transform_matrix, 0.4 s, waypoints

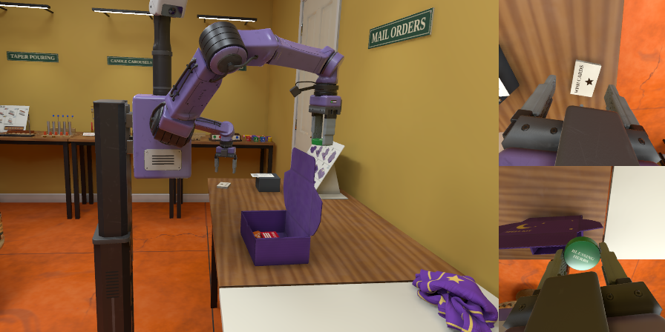R 480 -319 1178, 0 0 -100, 6 -100 0, 55. L 390 604 895, 0 0 -100, -92 40 0, 82. Base. Camera 3 -1314 1306, 25 95 -19, 97 -25 4
right matrix: 0.998 0.063 -0.001 0.480 0.063 -0.998 0.002 -0.319 -0.001 -0.002 -1.000 1.178; gripper: 0.055
left matrix: -0.400 -0.917 -0.002 0.390 -0.917 0.400 -0.002 0.604 0.003 0.001 -1.000 0.895; gripper: 0.082
base: 0.000 0.000 0.000

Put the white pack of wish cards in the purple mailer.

right matrix: 0.998 0.063 -0.001 0.480 0.063 -0.998 0.002 -0.320 -0.001 -0.002 -1.000 1.178; gripper: 0.051
left matrix: -0.411 -0.912 0.002 0.388 -0.912 0.411 0.002 0.633 -0.002 -0.001 -1.000 0.894
